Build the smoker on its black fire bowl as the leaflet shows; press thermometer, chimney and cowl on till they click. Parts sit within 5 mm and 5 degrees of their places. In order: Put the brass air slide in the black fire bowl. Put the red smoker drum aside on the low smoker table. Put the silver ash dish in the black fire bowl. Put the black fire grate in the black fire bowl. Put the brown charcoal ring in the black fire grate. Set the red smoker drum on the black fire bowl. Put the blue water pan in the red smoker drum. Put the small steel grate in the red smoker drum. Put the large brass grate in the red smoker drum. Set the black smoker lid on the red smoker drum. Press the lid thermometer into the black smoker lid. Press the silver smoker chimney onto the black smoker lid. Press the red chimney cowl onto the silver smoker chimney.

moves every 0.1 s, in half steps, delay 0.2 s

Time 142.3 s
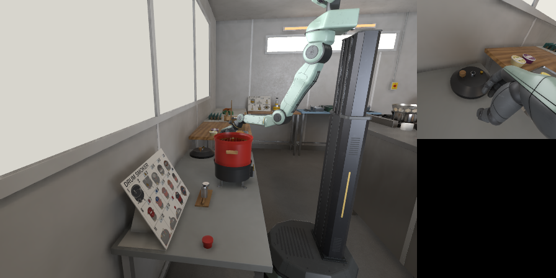C515 R527618669468593480447500585041t520526649i531586650m508587650r487548580e618552591

hold
hold
B502500500
B509500500
B521500500
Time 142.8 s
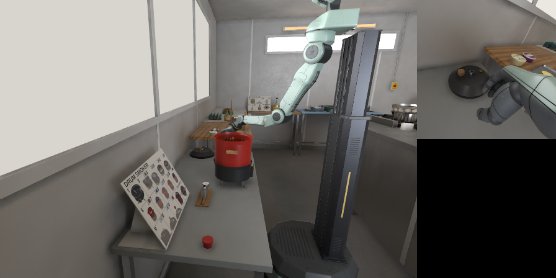C515 R527619670468593481448500585041t520526649i531586650m508587650r487548580e617551591

B534500500
B544500499
B550500499
B552500499
B549500500
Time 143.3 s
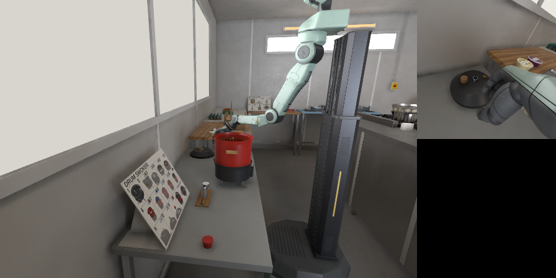C515 R513619672468593481448499585041t520526649i531586650m508587650r487548580e604551594

B542500500
B532500500
B520500500
hold
hold
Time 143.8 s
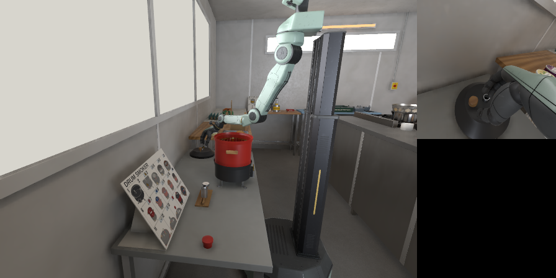C515 R489620677468593481448500585041t520526649i531586650m508587650r487548580e580551599

hold
hold
hold
hold
hold
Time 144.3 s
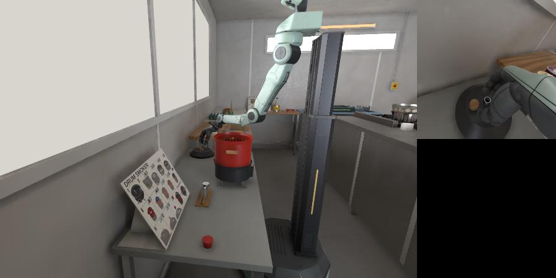C515 R488619678468593481448500585041t520526649i531586650m508587650r487548580e578551599

hold
hold
hold
hold
R489508491
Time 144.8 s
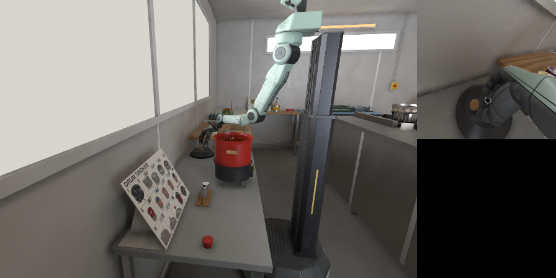C515 R488619678468593481448500585041t520526649i531586650m508587650r487548580e578551599

R478516485
R476528483
R480536488
R489540493
R498538498t500502500i500498500m500498500
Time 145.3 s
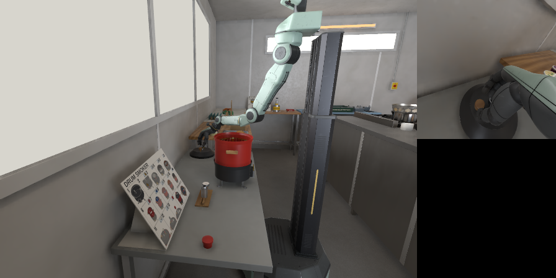C515 R484623675468593481448500585041t520526649i531586650m508587650r487548580e576550600

R500528500t500503500i500499500m500499500
R500516500t500508499i500497499m500497499r500500498
R500508498t500501500i500499500m500499500r500501500
R500502500500500500500r500500501
Rr500500501
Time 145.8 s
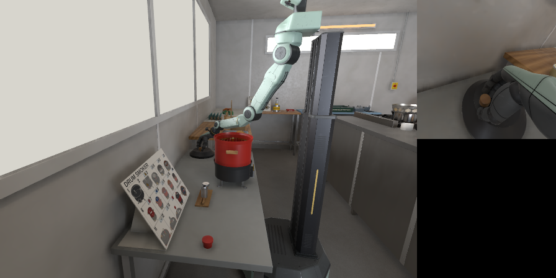C515 R482631674468593481448500585037t520529649i530585650m508585650r487548580e573548602

Rt500501500i500499500m500499500
Rt500504500i500496500m500495500
Ri500495500
Rt500504500i500495500m500495500
Rt500504500i500495500m500495500
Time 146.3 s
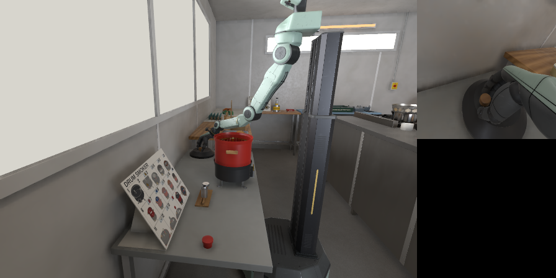C515 R482632674468593481448500585032t520531649i531582650m508583650r487549580e573548602

Ri500495500m500495500
Rt500499500i500500499m500495500
Rt500501500i500498500m501500500
Rt501513497i499493498m500495498r500500498
Rt502525492i498487496m500490495r500500496
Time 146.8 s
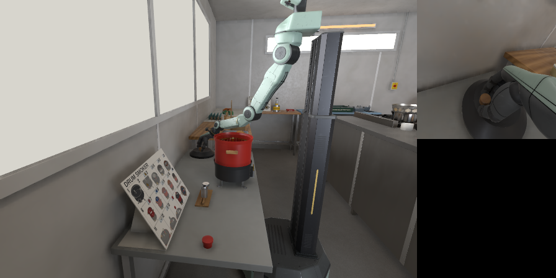C515 R482632674468593481448500585024t520533649i531578650m508575650r487549580e573548602

Rt502524492i498487496
R500498500t502524492i498486496m499490496r500500496
Rt502523493r500500497
Rr500500497
Rt503522493r500501497
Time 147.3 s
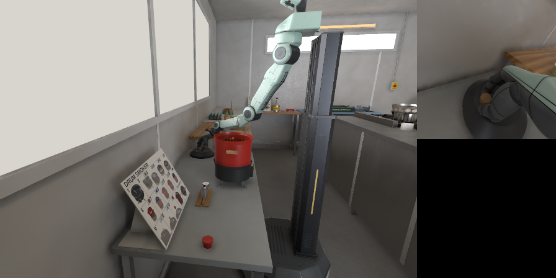C515 R482632674468593480448500585019t520537648i531577650m508573649r487549576e573548602

hold
Rr500501497
hold
R500496502r500501497
hold
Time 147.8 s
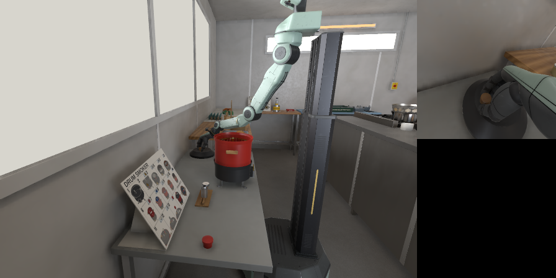C515 R482632674468593480448500585018t519537648i531576650m507573649r487550570e573548602

hold
Rr500501499
hold
R500486500504500500500
R500468498510500499500
R502454496514500496500t503523492i497485495m500490495
R501448494516500496500t503526490i497483494m500488494
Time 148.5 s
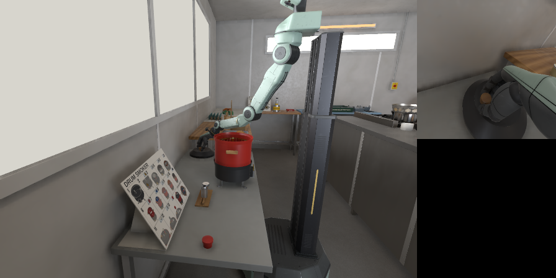C515 R482631675468593481448500585018t519537648i531577650m507573650r487552567e573548602

R500454496514500496500t504528489i497482493m500487493
R500464498510500497500t504529489i497481494m500485493
R500478500506500499500i497481493m500485492
hold
R500496500502498500500
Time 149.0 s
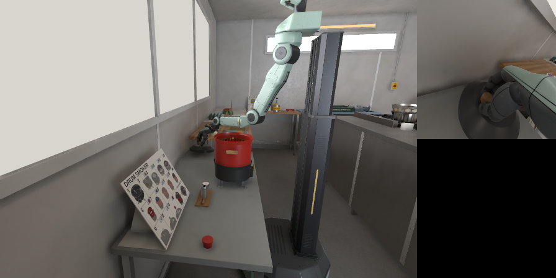C515 R482620674471595492448492585016t520539647i531576650m507573650r487552567e577552595

hold
R500496500502500500500
hold
hold
hold
hold
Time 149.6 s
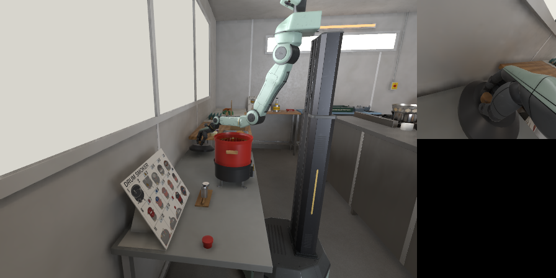C515 R482619674471596493448491585016t520539648i532576650m507573650r487552567e577553594

hold
R502498498
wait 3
R504484479504500500500
R505470455
R506456433
R506444421502498500500
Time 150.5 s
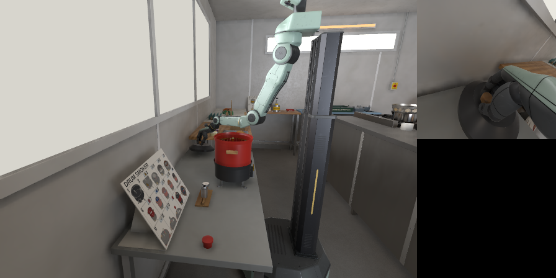C515 R482618673471596493448490585016t520540647i532576650m507573650r487552567e578554593

R506436413504496500500
R504434413
R502432415502496498500
R502432415502496498500
R504432415502496498500
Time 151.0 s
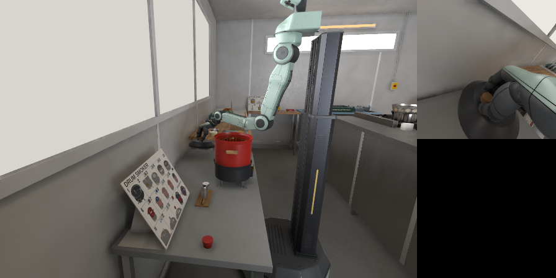C515 R484604651471596495447488584016t520539648i532576650m507573650r487552567e588559578

R506434413502496498500
R506432413504496498500t503528489i496481493m500484491
R504432413
R504432413502496500500
R504432415502496500500
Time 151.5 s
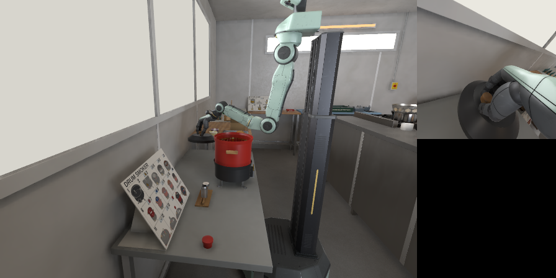C515 R485586628473596497444487582016t520539648i532576650m507573650r487552567e594561570

R506432415502496498500
R506432413502496498500
R506434413502496498500
R507436410504496498500
R509442408
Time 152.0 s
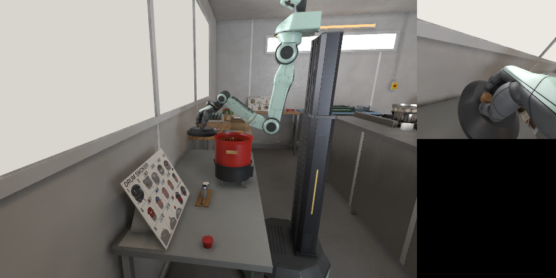C515 R487568604473596498442486580016t520539647i531576650m508573650r487552567e595562566

R513448406502496498500
R518458401502496498500
R522470397504498498500
R524482396
R524490398502498498500
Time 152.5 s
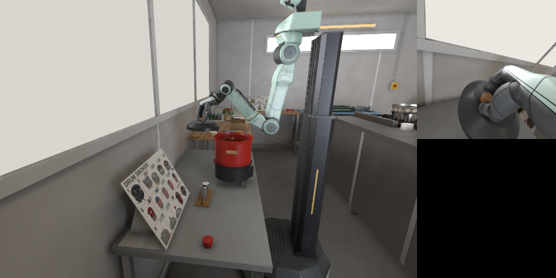C515 R490554579474597499440485579016t520539647i531576650m508573650r487552567e591561562

R522498413502498498500
R516504430
R510506450
R504504469t503527490i496480493
R502500486
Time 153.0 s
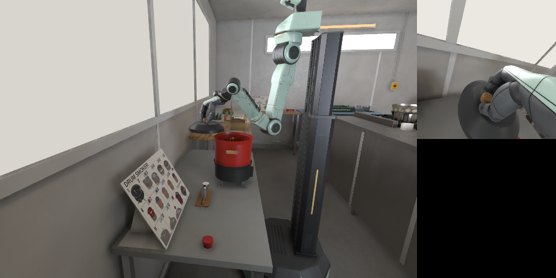C515 R496553554475597501440483578016t520539647i531576650m508573650r487552567e591561556

hold
hold
hold
B497500500
B487500500
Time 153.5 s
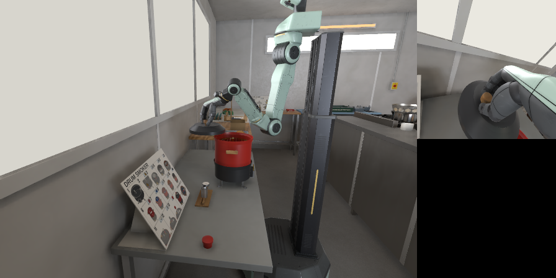C515 R497553550475597500439484578016t520539648i531576650m508573650r487552567e591561555

B474500500
B462500500
B454500501
B449500501
B449500501
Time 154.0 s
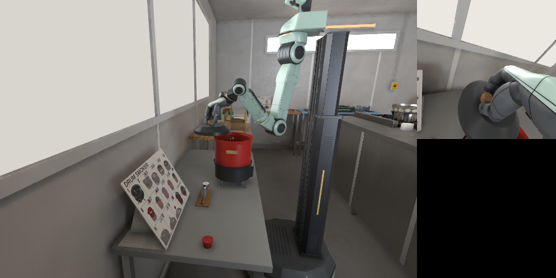C515 R506554548476597500439485578016t520539648i531576650m508573650r487552567e601561553

B453500501
B461500500
B472500500
B485500500
hold
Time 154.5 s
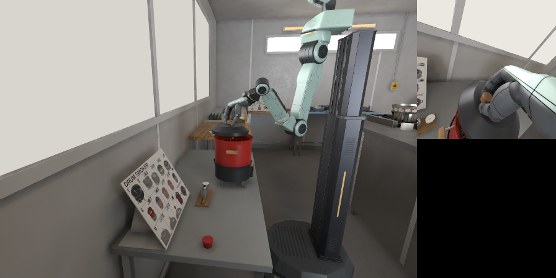C515 R533553542475597500439484578016t520539648i531576650m508573650r487552567e626561548

hold
hold
hold
hold
Rt502527490m499483490
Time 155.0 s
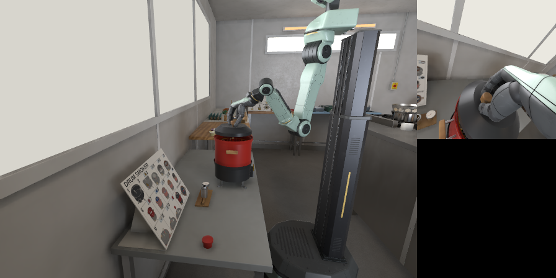C515 R535554542476597500439484578016t520539648i531576650m508573650r487552567e630561547

hold
hold
hold
hold
hold
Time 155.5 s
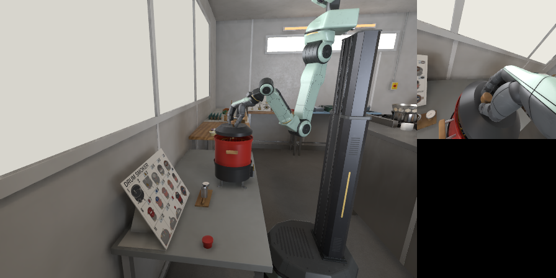C515 R535553542476597500439484578016t520539648i530576650m506573650r487552567e630561547

hold
hold
R500512504500498500500
R501524506500494500500
R502530504
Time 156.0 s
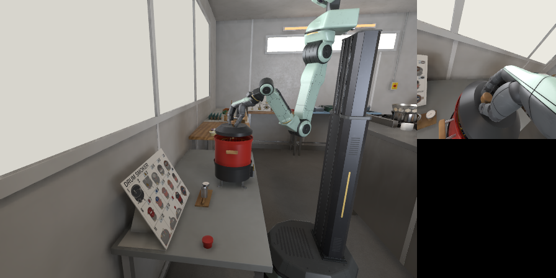C515 R536553542475597500439484578016t520539648i530576650m506573650r487552567e630561547

R502528502
R500522500t502526491
R500516500
R502510500
R502506502
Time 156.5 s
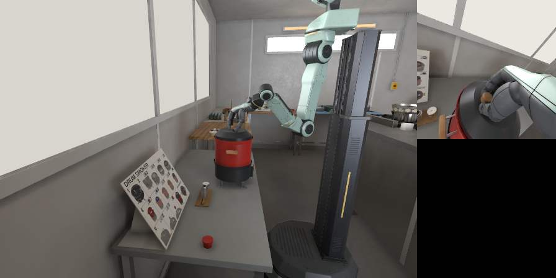C515 R536561543476597499437485576016t520539648i530576650m506573649r487552567e636562550

hold
R500502500
R500502500
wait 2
R500504500500500500500t500513496i499490497m501491496
R500502500t500499500i500499500m500499500
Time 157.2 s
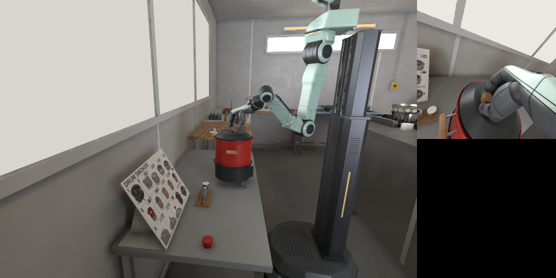C515 R536563543475597499437485576016t520539648i530576650m506573649r487552567e637562551

Ri500501500m500501500
Rt500499500
R500502500502500500500t500499500i499500499m500501499
Rt500498500i499501499m500501499
Rt500494501i499504500m500505500r500500501
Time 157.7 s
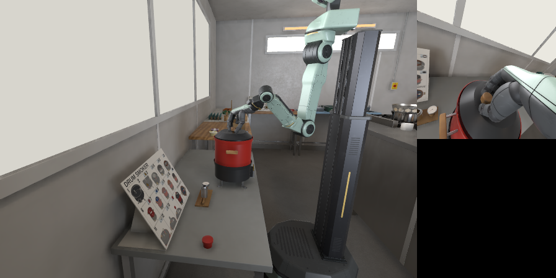C515 R536563543476597498437485576019t520538647i531578650m506574650r487552567e637562551

R500498500t499489501i500507500m501510499r500498505
R500480500t499487502m501510500r500497508
R500460500t499488501i501502500m501505500r500497508
R498458500t500497500m501500500r500499506
R498470500t501502500m501498500r500500504
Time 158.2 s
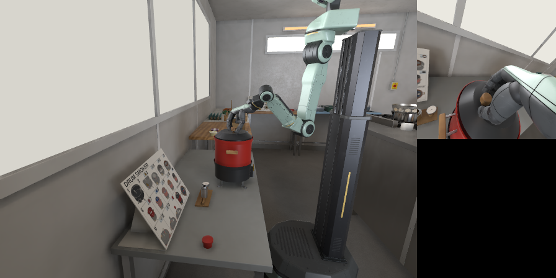C515 R536561543476597499437485576036t519529648i530585650m507584649r487549572e636562550

R500484500
hold
Rt500501500r500500501
hold
hold
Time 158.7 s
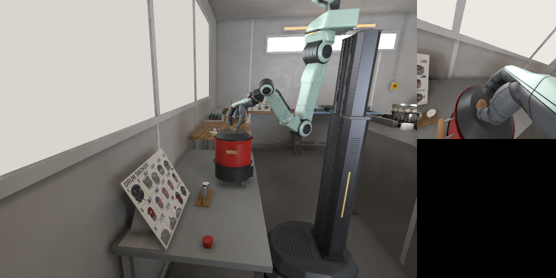C515 R536554543476597499437485576037t520527649i531584650m508584649r487548579e631561548

Rt500496501i499506502m499496498
Rt499484502i496519503m498481484
Rt500473501i494527501m499469462
Rt501469499i492528498m500477455
Rt501475497i493522496m501490465
Rt500485497i495512497m501498478
hold
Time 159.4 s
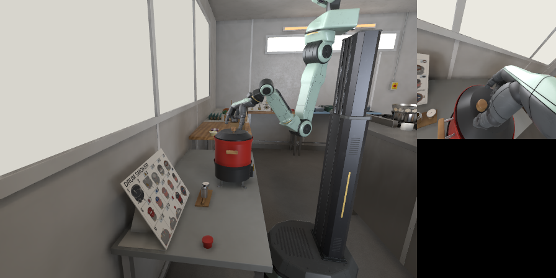C515 R536554543476597499437485576063t519502650i525613652m507554612r487548580e631561548

hold
Rm500500498
R496500497t500502500i499494501
R478498486500498500500t500505501i500490501
R458500473500492504500t500508501i500489501
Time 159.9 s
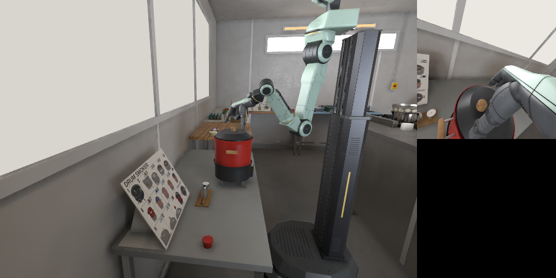C515 R536554543476597499437485576082t519487647i520625649m508552590r487548580e631561548

R436518457503482508500t500509501i500490501
R425542446507470511500t500510500i500490500
R421558445510462513500t500511500i500489500
R423570447509458511500t500511500i500490500
R424578453513458505500t500511500i500490500
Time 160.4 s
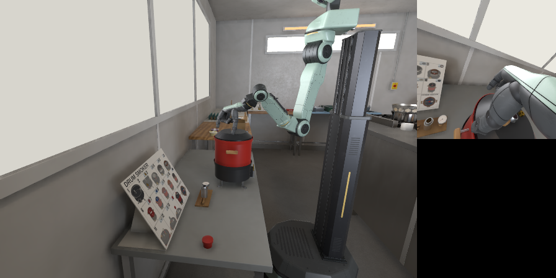C515 R520560532471596499426478564060t520500649i520606650m508552589r487548580e628560546

R427584458518458498500t500511500i500495500
R433592464523460491500t500511500i500495500
R442600469530462482500t500501500i500496500
R459602477536464478500t500510499i501484498m500500498r500500498
R474604483541468475500t500501500i500498500m500501500r500500501
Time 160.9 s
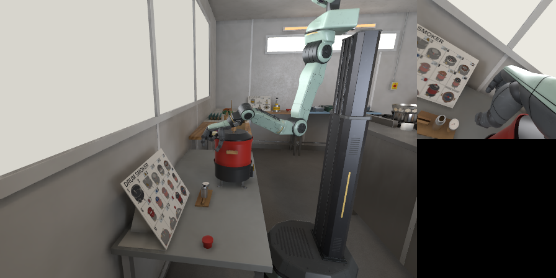C515 R501584521475597505407475527037t520517649i520595650m508552589r487548580e623559545

R489606489543472475500t500502500i499500500m500500501r500500501
R499604494543474475500i499506501r500500501
R502596496538478481500
R497582494529484489500i500502500
R495558493515492494500
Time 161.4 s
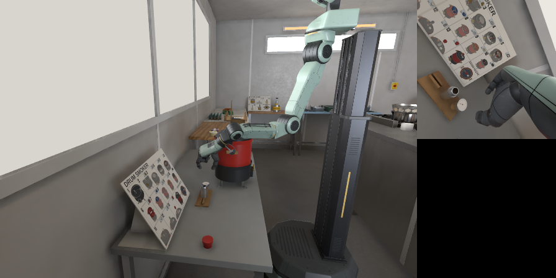C515 R497612519493592539400495494033t520520649i519591650m508552590r487548580e610554539

R495534495506496497500
R496516498
hold
hold
hold
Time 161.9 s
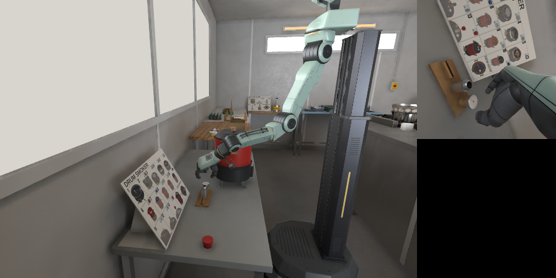C515 R495623518495587548401501488033t520520649i520592650m508552590r487548580e604551534

hold
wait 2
R500518500
R500536500
R500544500
R500542500t500502500i500498500
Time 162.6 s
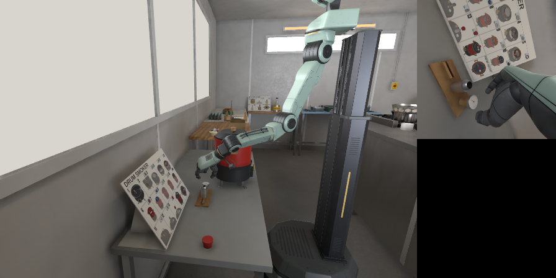C515 R495624518494588548401500488033t520520649i520592650m508552590r487548580e603551534

R502532500t500503500i500497500
R500518500t500510499i501491499m500500497r500500497
R500508500t500501500i500499500m500501500r500500499
Rt500499500m500500501r500500501
hold
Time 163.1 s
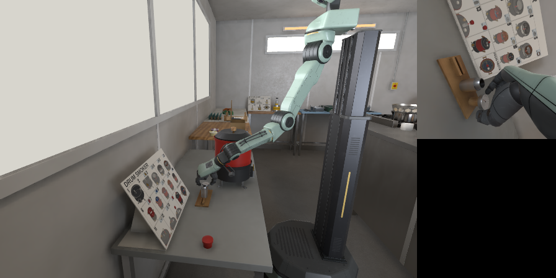C515 R495634518494587548401500488027t520524649i520588650m508552589r487548579e600549532

Rt500501500i500498500r500500501
Rt500505500i500494500
Rt500509500i500491500
Rt500510500i501490500
Rt500501500i500499500
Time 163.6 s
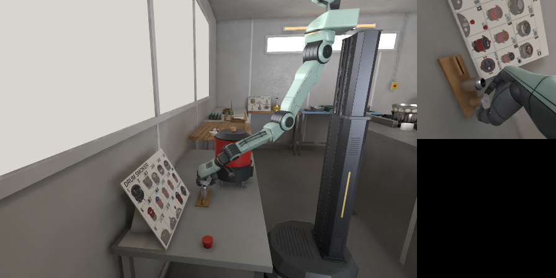C515 R496635518494588548401500488024t520526649i520586650m508552590r487548580e600549533

Rt501507498i501492498m500500498r500500498
Rt501515496i502485496m500499496r500500496
Rt502519495i503481495
Rm500500496r500500496
Rt502520495i503480494m500500496r500500497
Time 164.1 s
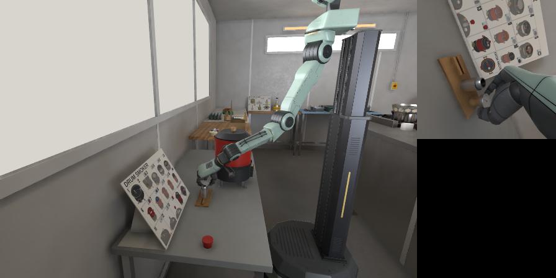C515 R496635518494588548401500488018t520529648i520582650m508552587r487548577e600549533

Rm500500496r500500497
Rm500500496r500501497
hold
Rm500500496r500501497
hold
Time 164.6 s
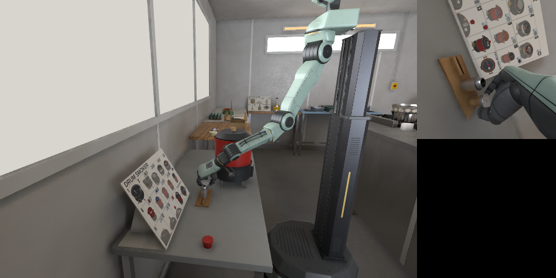C515 R496635518494588548401500488018t520529648i521582650m508552581r487549572e600549533

Rm500501497r500501497
hold
R500496500
R500476500i502481495m500502499r500501499
R500454500
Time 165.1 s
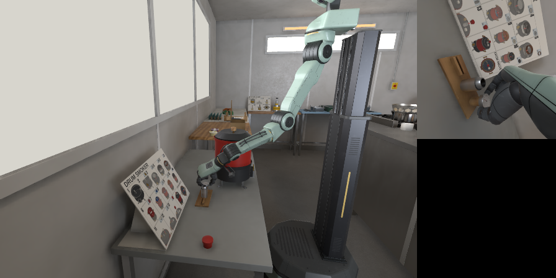C515 R496634518494588548401500488019t520529648i521582650m508553577r487550568e600549533

R500438500
R500430502
R501416508
R502404514
R502398518
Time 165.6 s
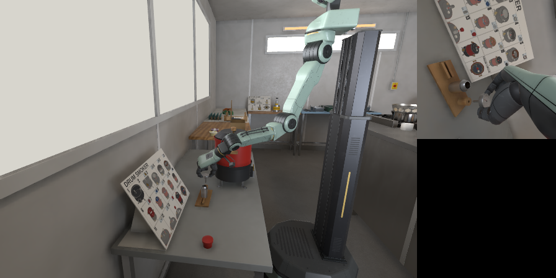C515 R495619518494588548401500487019t520529648i520582650m508554576r487551568e605551535

R505398522502502500500
R505398526
R507398527
R510398529
R514400531
